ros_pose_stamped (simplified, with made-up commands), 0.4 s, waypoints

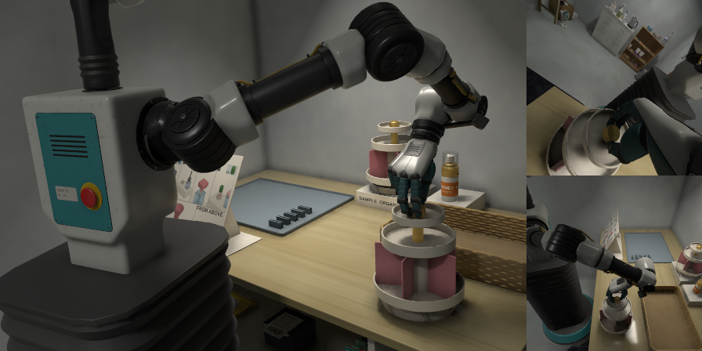R 345 -469 1020, 0 0 -100, -95 30 0, 19, tips 10 30 123, 25 63 125, 7 65 125, -11 43 56, -22 42 51. Base. Camera -636 -663 1399, 84 47 -28, 46 -88 -9
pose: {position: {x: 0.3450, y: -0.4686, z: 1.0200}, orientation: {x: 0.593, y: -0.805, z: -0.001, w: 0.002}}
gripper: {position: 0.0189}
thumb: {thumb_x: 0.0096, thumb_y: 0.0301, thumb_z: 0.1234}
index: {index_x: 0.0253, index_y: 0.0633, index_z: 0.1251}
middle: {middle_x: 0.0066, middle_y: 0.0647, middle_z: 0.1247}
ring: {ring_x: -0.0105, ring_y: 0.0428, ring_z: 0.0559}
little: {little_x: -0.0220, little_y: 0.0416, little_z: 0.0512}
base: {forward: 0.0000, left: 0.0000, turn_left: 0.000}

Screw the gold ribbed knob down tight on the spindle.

pose: {position: {x: 0.3443, y: -0.4690, z: 1.0201}, orientation: {x: 0.637, y: -0.771, z: 0.000, w: 0.001}}
gripper: {position: 0.0064}
thumb: {thumb_x: 0.0096, thumb_y: 0.0294, thumb_z: 0.1235}
index: {index_x: 0.0256, index_y: 0.0645, index_z: 0.1250}
middle: {middle_x: 0.0067, middle_y: 0.0656, middle_z: 0.1245}
ring: {ring_x: -0.0098, ring_y: 0.0423, ring_z: 0.0561}
little: {little_x: -0.0215, little_y: 0.0411, little_z: 0.0521}
base: {forward: -0.0001, left: 0.0000, turn_left: 0.000}
